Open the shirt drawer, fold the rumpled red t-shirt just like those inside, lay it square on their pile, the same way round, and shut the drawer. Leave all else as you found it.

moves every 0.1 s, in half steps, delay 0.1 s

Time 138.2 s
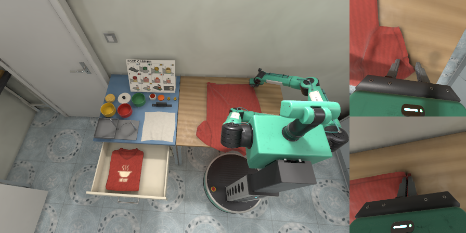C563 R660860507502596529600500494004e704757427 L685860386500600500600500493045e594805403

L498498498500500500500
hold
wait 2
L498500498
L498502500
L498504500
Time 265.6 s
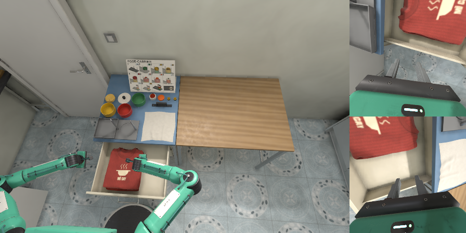C563 R429842333502595533505467594040e507753282 L322842339501595532495532405057e242764279

R478504433512502499500 L489494479500500500540
R478502433514500499500 L489492477500502500524
R480504433514500499500 L489494479
R480504433512502501500e496528494 L489494479
R478504433512502501500e490530499 L489494477498500500500
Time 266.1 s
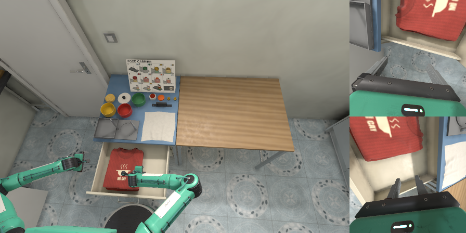C563 R423843315502590544505456590040e508760279 L319841333502595532494532405110e238763275

R478502433514500499500e486534499 L489494477
R478502433514500499500e482540499 L489494479
R478504433512500499500 L489494479
R476510437512500499500 L489494477
R477512441514500497500 L489492479
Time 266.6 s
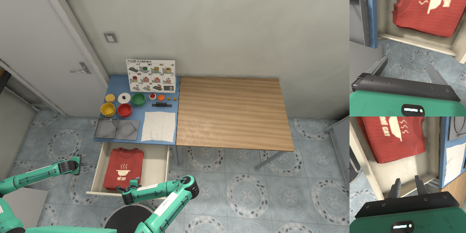C563 R417845297503584554506446584040e504770278 L315839328502595531494531405110e235761271

R475514443514500499500 L489494479
R473516443514500499500e458552502 L489494479
R473516443512500499500e454554499 L489494477
R475516443512500499500e454554497 L491494479
R475516441514500499500 L489494479
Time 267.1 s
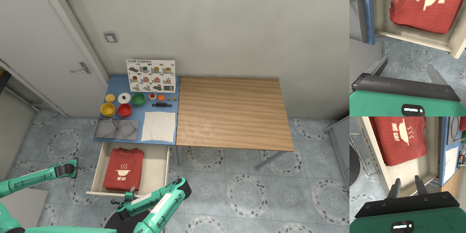C563 R410849282504577564505436576040e494785277 L312838322502595531494531405110e231759266

R475514443514500499500e458566474 L489492479
R475514443514500499500e471576448 L489492479
R475518445514500499500e478580431 L489494479
R473530451514500499500e480574425 L489494475
R471542458514500499500e481568421 L488492473
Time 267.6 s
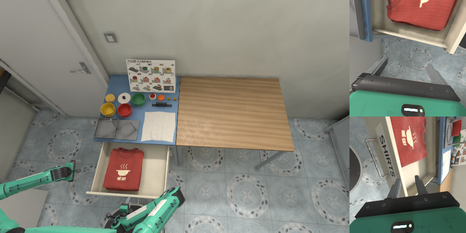C563 R402854267505568573505426568040e484804267 L309837317502595531494531405110e228757261

R472548460514500499500e481560419 L488492473
R472550460512500499500e481554417 L486492473
R472550460512500501500e481550415 L486492473
R474548463514500501500e483544417 L487492475
R479552477512500499500e487534421 L489492475
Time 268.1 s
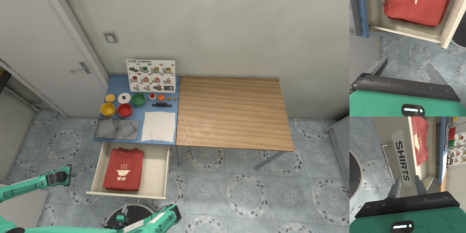C563 R394868257505558581504419558040e478821245 L305835310502595531494531405110e224754255

R486556493508500500500e492522432 L489492477
R488558499506498500500e488514459 L491494477
R488558499506498502500e479512483 L491494477
R488556501506500502500 L489494477
R492552500506500500500 L489494477
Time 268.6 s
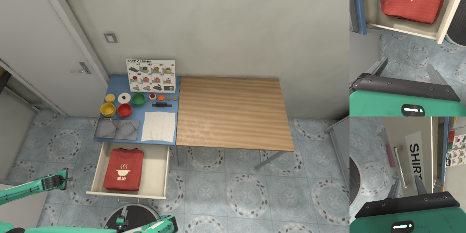C563 R390883255506551586504414551040e473827230 L301833304502595531494531405110e221751249

R494532498 L493494484
R500510498
hold
hold
hold
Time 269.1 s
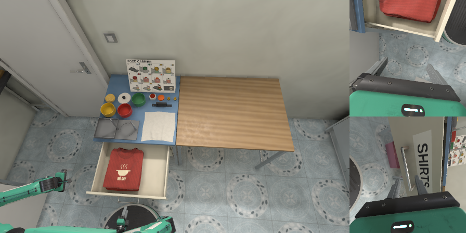C563 R389889255506550587503413550040e470829228 L300833301502595531494531405110e220750246

hold
R503508510
R503518524
R504520530
R504520528
R504520526
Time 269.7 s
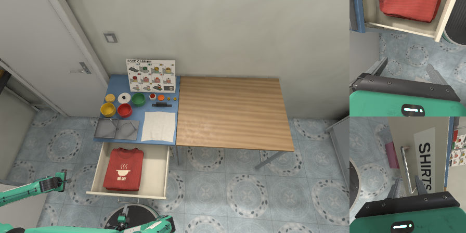C563 R390892260506550587503413550040e470829230 L300833301502595531494531405110e220750246

R504520526e493498518
R504520528
R504516526
R503510516
hold
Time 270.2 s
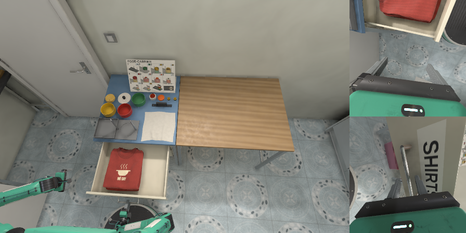C563 R390898268506550587503413550040e468828234 L300833301502595531494531405110e220750246

hold
hold
R502500498502500500460
hold
R502500496
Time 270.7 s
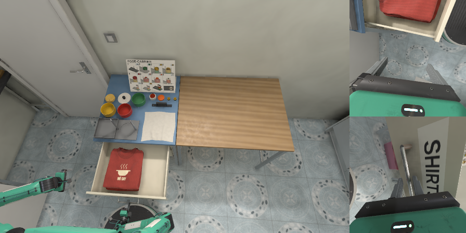C563 R390898268506549587503413549017e468828234 L300833301502595531494531405110e220750246

hold
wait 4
R502508494496498500500
R502508498
R504506508502498500500
R505502520508500500500
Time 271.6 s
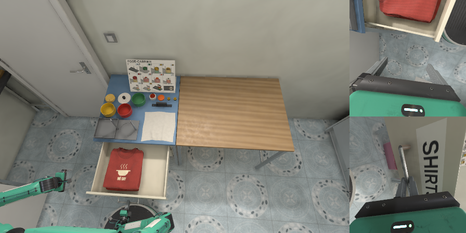C563 R390898269506549587503413548009e468828234 L300833301502595531494531405110e220750246

R506500534508500500500
R507498548506500500500
R507496556
R508496562
R508494564
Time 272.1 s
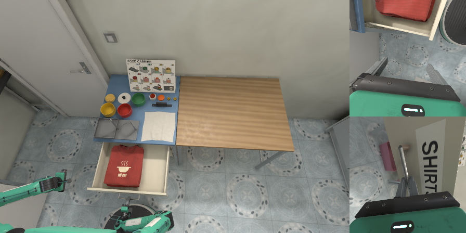C563 R391897277505545589503411545009e468828236 L300833301502595531494531405110e220750246

R508492564
R508490564
R508490566
R508488566
R506490564500500500500
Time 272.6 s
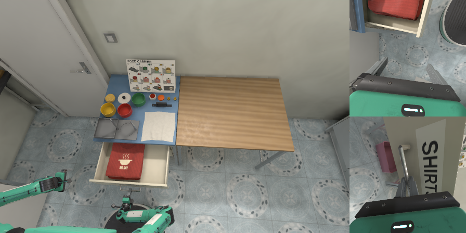C563 R392897292505546589503411546009e469825242 L300833301502595531494531405110e220750246

R506490564498500500500
R504492564496498500500
R504494564496498500500
R502494564498498500500
R502496562
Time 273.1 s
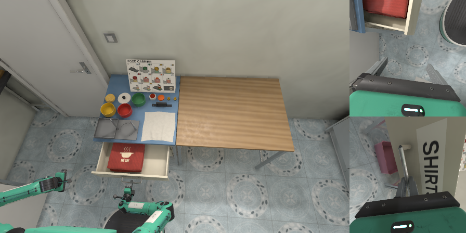C563 R393898307505550587503413550010e469823249 L300833301502595531494531405110e220750246

R502496562
R502496562
R500496562
R500496562
R500496562500498498500
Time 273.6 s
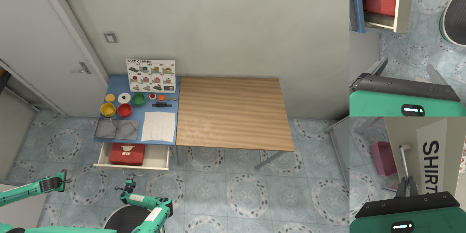C563 R394898322505550587503413550009e467820254 L300833301502595531494531405110e220750246

R498496562
R498496562
R498496562
R496496560
R496496560
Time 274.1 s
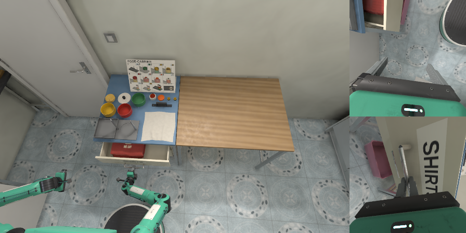C563 R395897337505550586503414550009e464818260 L300833301502595531494531405110e220750246

R496496560502500500500
R496496560
R496496560500502500500
R497496556
R497496552
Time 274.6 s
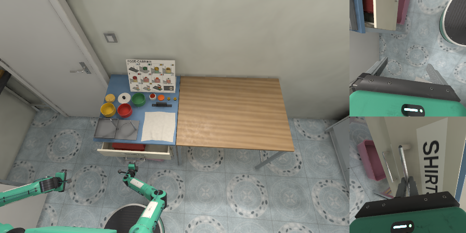C563 R396897352506550586503414550010e458816265 L300833301502595531494531405110e220750246

R497496544502502500500
R496496536
R496496528
R495496524
R495496520
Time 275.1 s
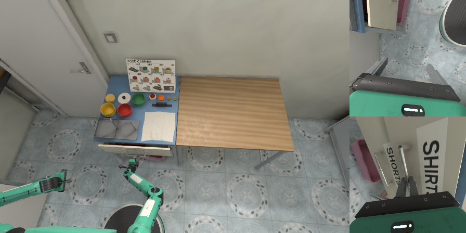C563 R397897361507550586503413550009e453815269 L300833301502595531494531405110e220750246

hold
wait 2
R494496506
R497496510
R497496512
R497496514
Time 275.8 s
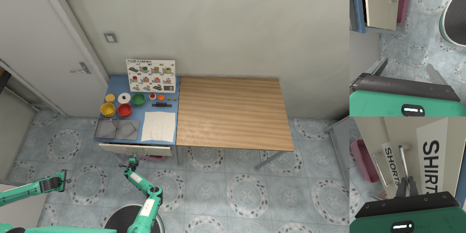C563 R397897363507550586503413550009e452815269 L300833301502595531494531405110e220750246

R497496514
R497496514
R497496514
R499496514
R499496512
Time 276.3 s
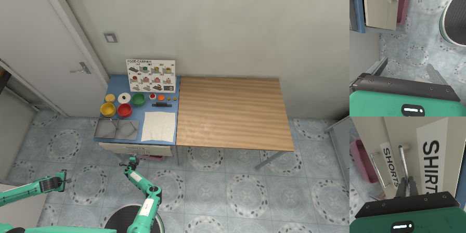C563 R397897365507550586503413550009e451814270 L300833301502595531494531405110e220750246

R499496512
R499496514
R499496514
R499496514
R499496514
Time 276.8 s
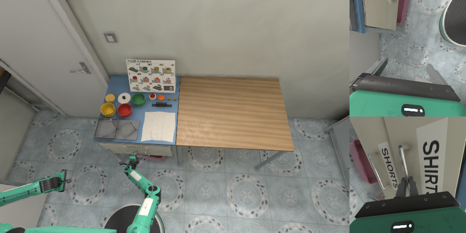C563 R398897367507550586503413550009e449814271 L300833301502595531494531405110e220750246

R499496514
R499496514
R501496514
R501496514
R501496514
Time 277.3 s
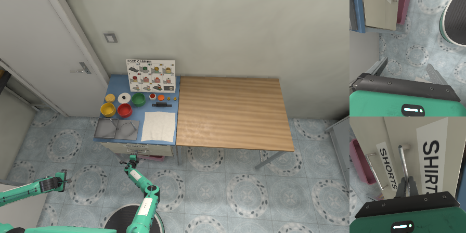C563 R398897369507550586503413550009e448813272 L300833301502595531494531405110e220750246

R501496516
R499496516
R499496514
R501496514
R501496514
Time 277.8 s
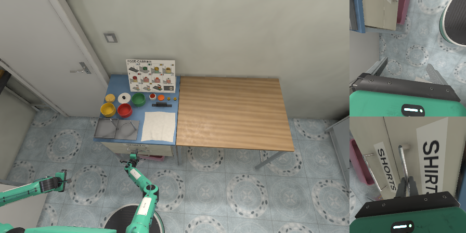C563 R398897372507550586503413550009e446813273 L300833301502595531494531405110e220750246

R501496514
R501496514
R501496518
R502500500500500500500
R500498500
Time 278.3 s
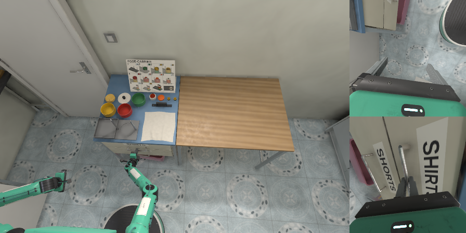C563 R398897372507550586503413550009e445813273 L300833301502595531494531405110e220750246

hold
hold
hold
hold
R502498498
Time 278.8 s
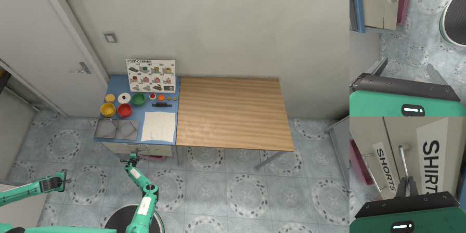C563 R398897372507550586503413550009e446813273 L300833301502595531494531405110e220750246

hold
hold
hold
hold
R502498498500500500524
hold
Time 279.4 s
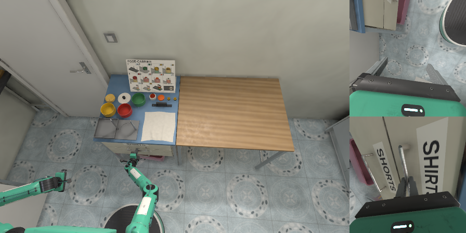C563 R398897372507550586503413550009e446813273 L300833301502595531494531405110e220750246

hold
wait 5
R502496500
hold
R502498500
hold
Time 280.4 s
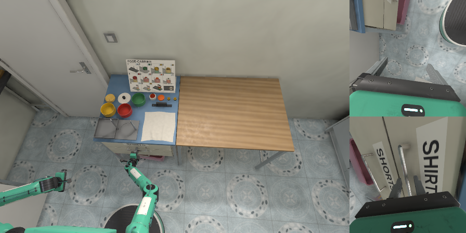C563 R398897373507550586503414550033e446813273 L300833301502595531494531405110e220750246

hold
R497486480502500502500
R494476464
R496474458
R498476462
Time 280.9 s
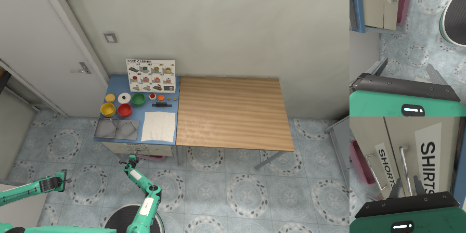C563 R397894368507550587504413549033e450813271 L300833301502595531494531405110e220750246

R498480464
R498482466
R501488480
R502494492
hold
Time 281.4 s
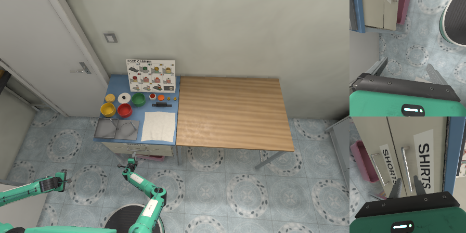C563 R397890361507550587504413549033e458814268 L300833301502595531494531405110e220750246

R502498500
hold
hold
R515480475494500500540
R527460452486500501540e568484494
R533452444484500501540e578478493
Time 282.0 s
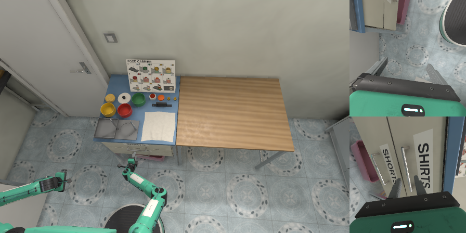C563 R398889359507551586504414551046e461814268 L300833301502595531494531405110e220750246

R531454446486500501540e570478492
R531456444486498501530
R531454444484498501500
R533454446484500503500
R533454446486500503500
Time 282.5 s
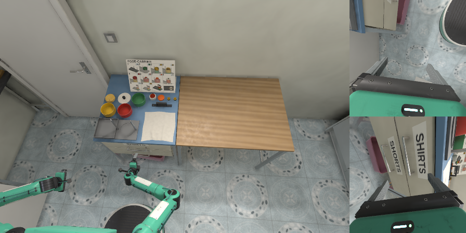C563 R406877344506563577504422563110e481808265 L300833301502595531494531405110e220750246

R539456444484500501500
R545458441484500501500
R549458443484500501500e561462482
R549458443484500501500e557460483
R547458443486500501500e555460479
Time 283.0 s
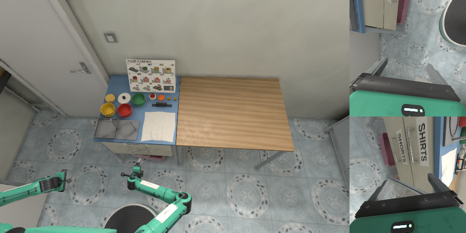C563 R416865329504574567505432574110e497800259 L300833301502595531494531405110e220750246

R547458441486500501500
R549456441484500501500
R547458443484500501500
R547458443484500501500
R547458443484500501500
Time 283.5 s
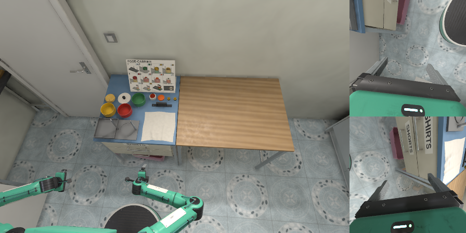C563 R429854314504583556506444582110e512789252 L300833301502595531494531405110e220750246

R547458443484500501500
R543460445486500501500
R528474466492500500500
R509492487496502500500
hold
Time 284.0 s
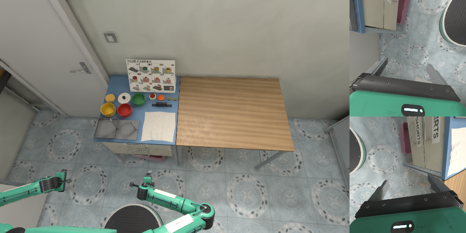C563 R440844300503589546506454589110e524777243 L300833301502595531494531405110e220750246

hold
hold
R502498498
hold
hold
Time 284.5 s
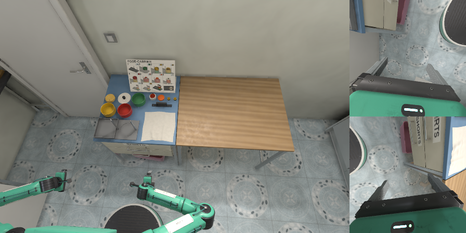C563 R440844300503589545507455589110e524777244 L300833301502595531494531405110e220750246

hold
hold
hold
hold
hold
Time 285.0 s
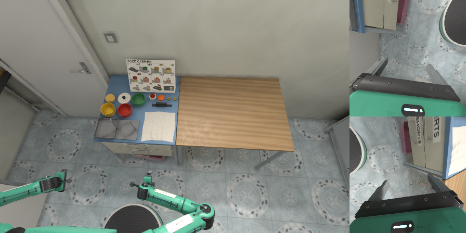C563 R440844301503589545507455589110e524777244 L300833301502595531494531405110e220750246

hold
hold
hold
hold
hold
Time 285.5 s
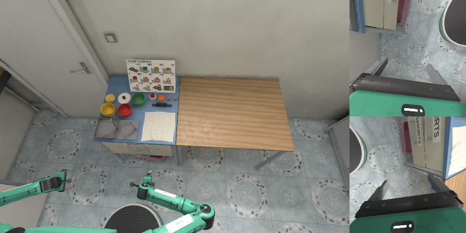C563 R440844301503589545507455589110e524777244 L300833301502595531494531405110e220750246

done
